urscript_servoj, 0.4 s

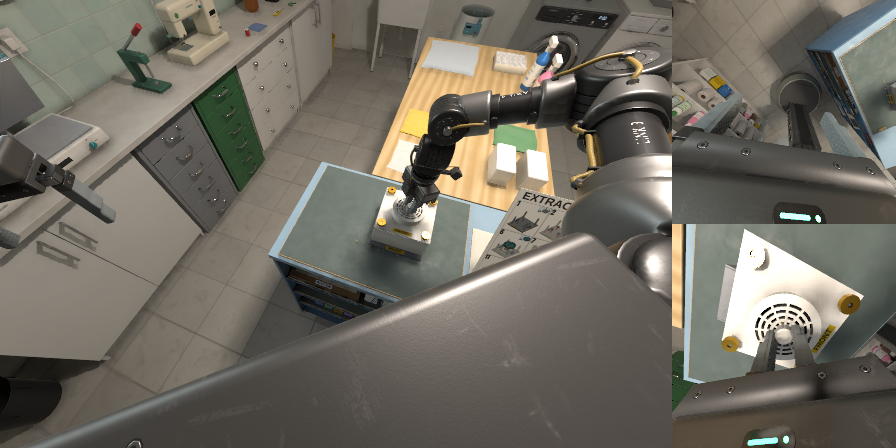R joints 90 54 -115 109 -66 -8 56, 448 -386 144, 0 0 -100, -100 5 0, 22. L joints -46 137 72 127 -81 33 172, 411 280 453, 0 0 -100, 0 -100 0, 110. Torso joints 935. Base. Head -20 58. Camera 115 -24 737, 50 -18 -85, -34 -94 0
servoj([1.5724, 0.9449, -2.0149, 1.8998, -1.1488, -0.1426, 0.9736]) # right
rq_move(203) # right
servoj([-0.8110, 2.3960, 1.2629, 2.2199, -1.4200, 0.5697, 3.0020]) # left
rq_move(0) # left
set_torso([0.935])
set_base([0.000, 0.000, 0.0000])
set_head([-0.3475, 1.0122])

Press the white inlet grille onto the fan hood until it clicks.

servoj([1.5567, 0.9394, -2.0162, 1.8838, -1.1372, -0.1478, 0.9633]) # right
rq_move(254) # right
servoj([-0.8120, 2.3974, 1.2624, 2.2178, -1.4202, 0.5695, 3.0009]) # left
set_base([0.000, 0.000, 0.0003])
set_head([-0.3450, 1.0119])
